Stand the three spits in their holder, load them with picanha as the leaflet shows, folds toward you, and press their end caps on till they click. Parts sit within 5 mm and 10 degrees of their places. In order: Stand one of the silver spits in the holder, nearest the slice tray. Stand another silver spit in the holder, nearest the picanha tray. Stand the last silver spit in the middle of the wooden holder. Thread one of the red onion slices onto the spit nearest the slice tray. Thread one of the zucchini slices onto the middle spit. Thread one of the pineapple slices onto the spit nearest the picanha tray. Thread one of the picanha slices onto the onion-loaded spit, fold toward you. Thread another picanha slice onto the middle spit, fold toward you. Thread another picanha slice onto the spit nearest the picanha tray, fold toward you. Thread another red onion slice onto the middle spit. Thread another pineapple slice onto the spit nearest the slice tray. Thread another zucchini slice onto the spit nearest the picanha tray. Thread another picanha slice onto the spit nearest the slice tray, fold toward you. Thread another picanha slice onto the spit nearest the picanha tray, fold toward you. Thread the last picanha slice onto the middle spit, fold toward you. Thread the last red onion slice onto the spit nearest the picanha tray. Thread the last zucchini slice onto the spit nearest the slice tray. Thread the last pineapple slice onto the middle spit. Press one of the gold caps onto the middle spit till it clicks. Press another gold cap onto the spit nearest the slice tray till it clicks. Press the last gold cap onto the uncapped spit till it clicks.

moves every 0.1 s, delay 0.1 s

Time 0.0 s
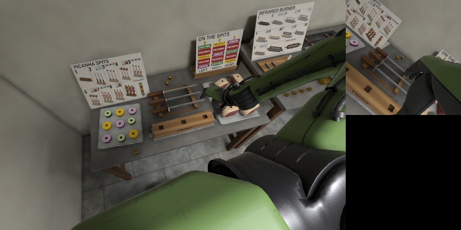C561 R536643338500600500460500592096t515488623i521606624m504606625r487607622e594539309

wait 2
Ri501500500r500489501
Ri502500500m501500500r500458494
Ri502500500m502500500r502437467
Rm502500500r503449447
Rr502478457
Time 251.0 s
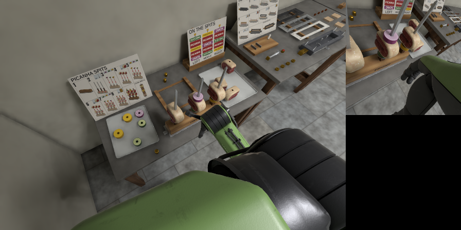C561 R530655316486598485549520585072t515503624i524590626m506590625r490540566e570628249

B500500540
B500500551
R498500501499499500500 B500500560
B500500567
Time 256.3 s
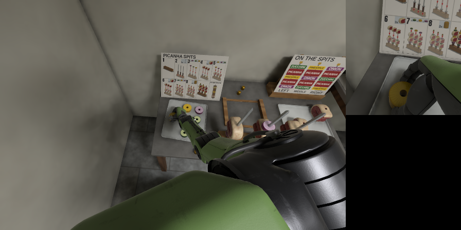C561 R496720367455588513528500596050t515516624i524580625m506581625r490540564e527628286

Rt500508499i500496500m500493499r500500497
R500496500
R500490500r500500497
R501483502
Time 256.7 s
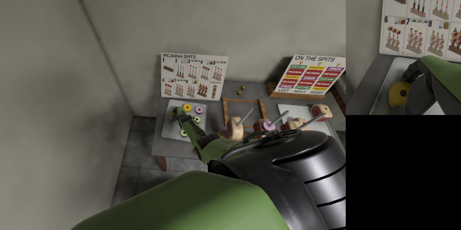C561 R496719367455588513528500596048t515516624i524579625m507580625r490540561e528629285

R502474505501500500500r500501497
R504465512502501499500
R508456521502502499500
R510448526502502498500r500501498
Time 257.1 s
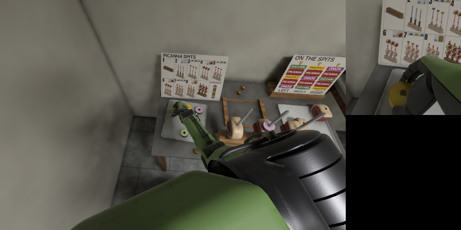C561 R498706372456588515529498596048t515516624i524579625m507580625r490541558e533632279

R510442525502502498500
R510438519503503498500
R510436513503503498500
R510435507503502498500
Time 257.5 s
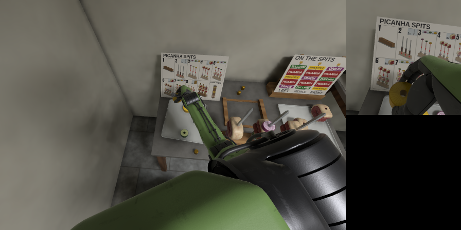C561 R503680381459589520533494594048t515516624i524579625m507580625r490542556e540631279

R509434501503502498500
R508435495503502498500
R508435489503502498500
R508437482503502498500
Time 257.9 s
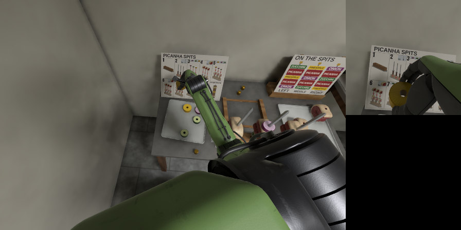C561 R507652381463589526536488593048t515516624i524579625m507580625r490542556e547630280

R508439476503502498500
R507447473503501498500
R505459475502501498500
R503474482
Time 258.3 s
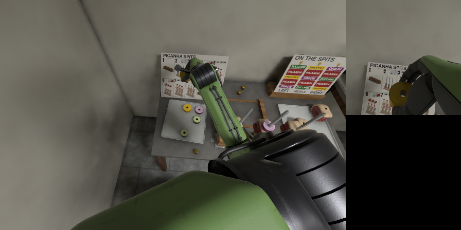C561 R511627371467589531538483591048t515516624i524579625m507580625r490542556e554628281

R501489492
R500498499500500500500
hold
hold
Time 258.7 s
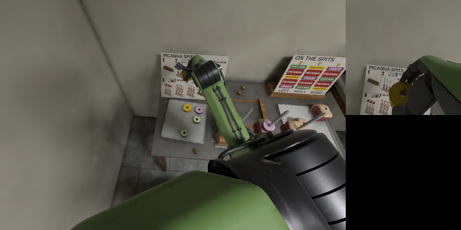C561 R512622367468589532539482590048t515516624i524579625m507580625r490542556e555627282

R499500500
hold
R498500501
hold
hold
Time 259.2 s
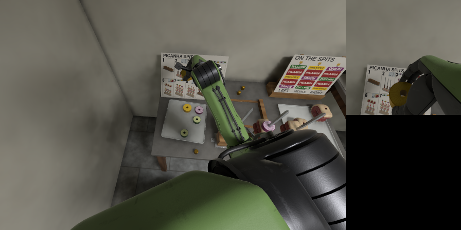C561 R511622368468589532539482590048t515516624i524579625m507580625r490542556e555627282

hold
B500500497
B500500488
B500500474
R501500499 B500500460
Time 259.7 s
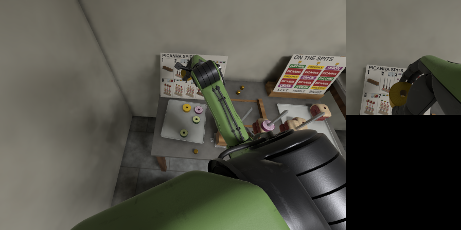C561 R511622368468589531539482590048t515516624i524579625m507580625r490542556e555627282

R502500499 B500500449
B500500440
B500500433
B500500427
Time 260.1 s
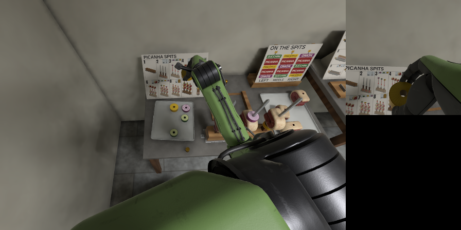C561 R511623368468589532539482590048t515516624i524579625m507580625r490542556e555627282

R501499500 B500500425
B500500426
B500500429
R499500499 B500500434
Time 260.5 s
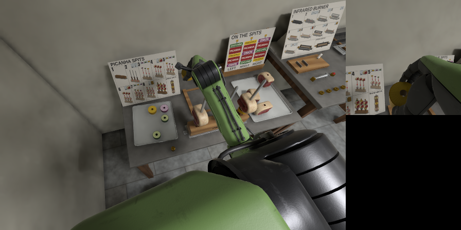C561 R512622368468589532539482590048t515516624i524579625m507580625r490542556e555627282

B500500442
B500500452
B500500464
B500500477
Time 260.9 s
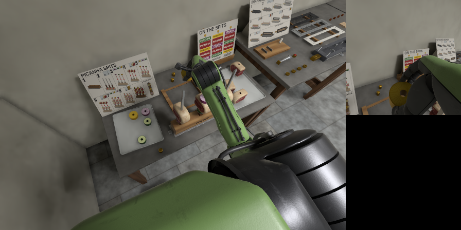C561 R511623368468589532539482590048t515516624i524579625m507580625r490542556e555627282

R499500501 B500500490
R498499501
hold
hold
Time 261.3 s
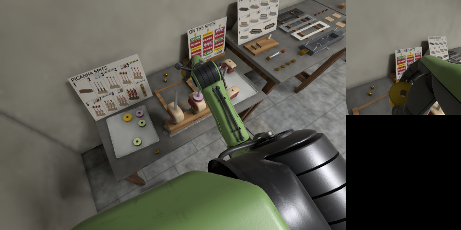C561 R511622368468589532539482590048t515516624i524579625m507580625r490542556e555627282

hold
hold
R499498491498502502500
R499496480496504504500
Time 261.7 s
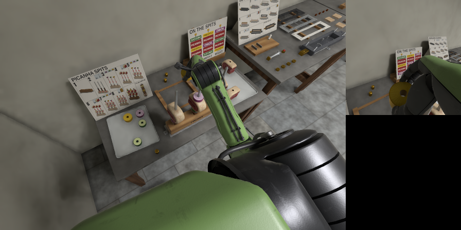C561 R511622368468589532539482590048t515516624i524579625m507580625r490542556e555627282

R499495469494507506500
R500494463493508507500
R501495466493508506500
R501496474494506505500
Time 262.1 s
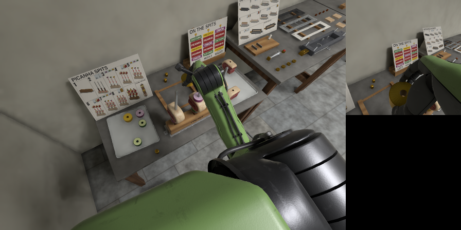C561 R511620356463589528548493587048t515516624i524579625m507580625r490542556e555629279

R500498485
R499500495499501501500
hold
hold
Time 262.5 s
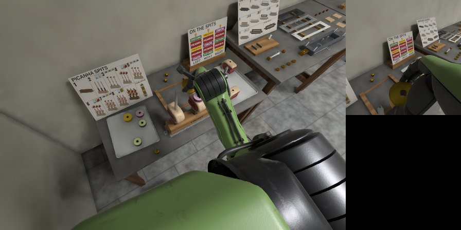C561 R511619348460588525553500585048t515516624i524579625m507580625r490542556e554629277

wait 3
R500499500
hold
hold
R500500500
hold
R494501501500497500500
R482502502500492500500
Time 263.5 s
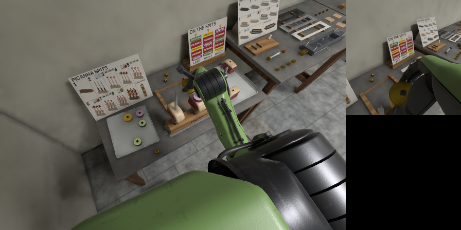C561 R511619349460588525553500585048t515516624i524579625m507580625r490542556e554629277

R474503503500490500500
R472503503500490500500
R479506502500492500500
R489509500500495500500
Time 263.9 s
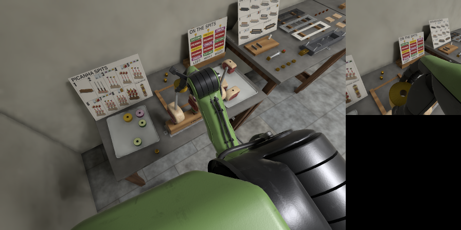C561 R502621349457588520541500591048t515516624i524579625m507580625r490542556e544632276

R497512500
R500512500
R500513500501499500500
R499513500
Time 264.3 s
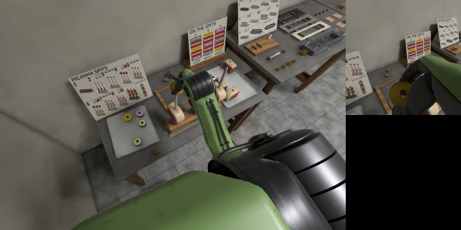C561 R499625350456588517537500593048t515516624i524579625m507580625r490542556e542633273

R500519499500499500500
R500530499500499500500
R501540499500498500500
R501544500500498500500
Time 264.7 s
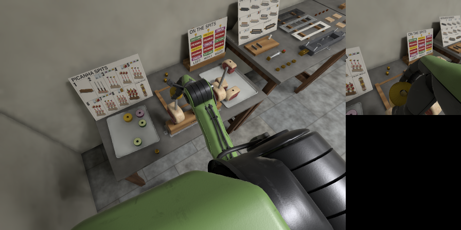C561 R499634350456588517535500594048t515516624i524579625m507580625r490542556e545634266

R500545500500497500500
R500546500
R500542499500498500500
R501534499
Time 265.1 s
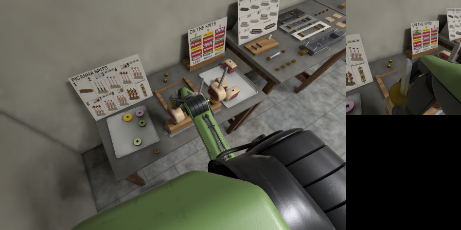C561 R499654350455588515531500595048t515516624i524579625m507580625r490542556e548635257

R501522500501499500500
R500510500
R500502500500500500500
hold
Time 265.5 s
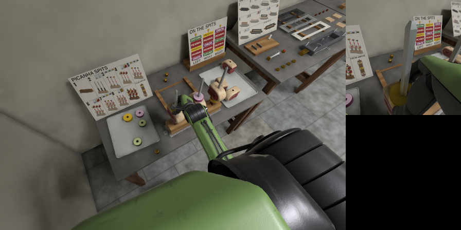C561 R499665349455588515529499596048t515516624i524579625m507580625r490542556e548635254

hold
Rt499504500i500499500m500497500
Rt500501500i500500501m500499500
R500500500t500499500i500502500m500502500
Rt500497500i500503500m500503500
Rt500496500i500504500m500504500
Rt500491500i500507500m500507500r500499502
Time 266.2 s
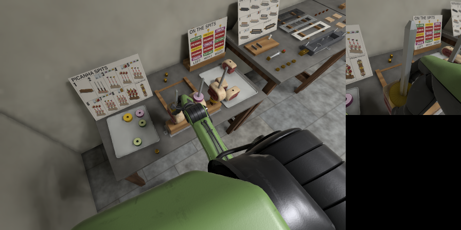C561 R499665349455588514530500595053t515514624i524581625m507583625r490542556e548635254

Rt500489500i500509500m500508500r500499505
Rr500498506
Rr500499506
Rr500500505
